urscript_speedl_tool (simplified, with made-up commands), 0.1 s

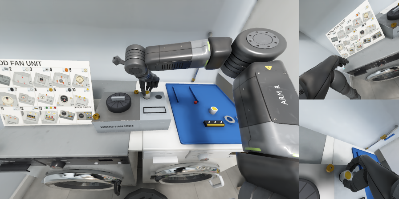R -1 317 413, 0 100 0, 47 0 88, 29, tips 15 25 125, 24 68 125, 7 70 125, -10 43 56, -22 42 51. L -488 242 26, 0 100 0, 25 0 -97, 96, tips 15 12 123, 21 -106 124, 4 -106 125, -13 -107 122, -28 -104 102. Base. Head -20 35. Camera 446, 3 67 74, 100 -5 0

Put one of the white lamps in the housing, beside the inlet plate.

right: speedl(in_tool([0.001, 0.001, 0.009, 0.00, 0.00, 0.00]), a=5)
right: rq_move(219)
right: set_thumb([0.000, 0.000, 0.000])
right: set_index([0.000, 0.000, 0.000])
right: set_middle([0.000, 0.000, 0.000])
right: set_ring([0.000, 0.000, 0.000])
right: set_little([0.000, 0.000, 0.000])
left: speedl(in_tool([0.000, 0.000, 0.000, 0.00, 0.00, 0.00]), a=5)
left: rq_move(0)
left: set_thumb([0.000, 0.000, 0.000])
left: set_index([0.000, 0.000, 0.000])
left: set_middle([0.000, 0.000, 0.000])
left: set_ring([0.000, 0.000, 0.000])
left: set_little([0.000, 0.000, 0.000])
set_base([0.000, 0.000, 0.00])
set_head([0.00, 0.00])
